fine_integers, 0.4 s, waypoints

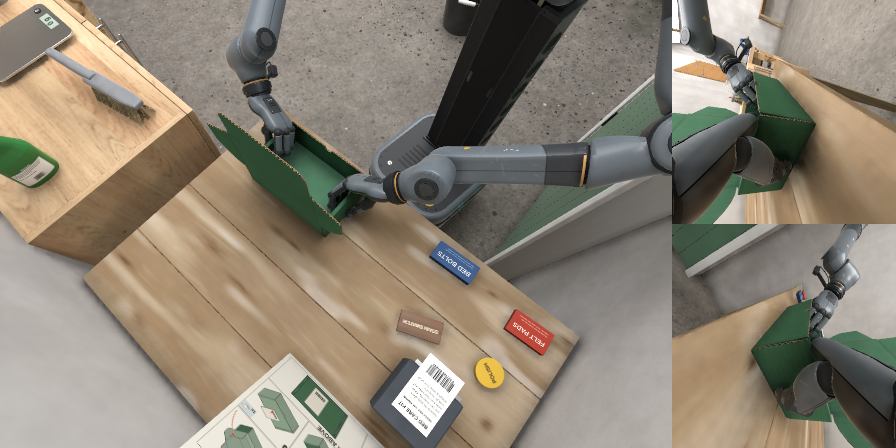R 621 -133 24, 53 19 -83, -21 97 9, 5, tips 16 41 121, 25 63 123, 6 63 124, -14 63 122. L 583 105 24, 57 3 -82, -13 99 -5, 5, tips 16 -46 122, 25 -68 124, 6 -68 124, -15 -69 120. Base. Camera 783 318 754, -20 -27 -94, -76 65 -2
62088,-13278,2358,-2410,25453,2006,478,1603,4148,12130,2497,6276,12345,560,6276,12442,-1401,6311,12151,58285,10536,2447,-1844,25303,-139,508,1560,-4619,12154,2544,-6781,12381,560,-6774,12383,-1456,-6895,12027,0,0,0

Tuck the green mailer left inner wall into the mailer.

62059,-13720,1172,-2497,25298,1972,445,1602,4044,12132,2498,6391,12348,560,6390,12455,-1402,6431,12154,58272,10950,1264,-1726,25178,160,469,1554,-4521,12152,2545,-6893,12386,560,-6884,12386,-1457,-6999,12029,2,0,-3
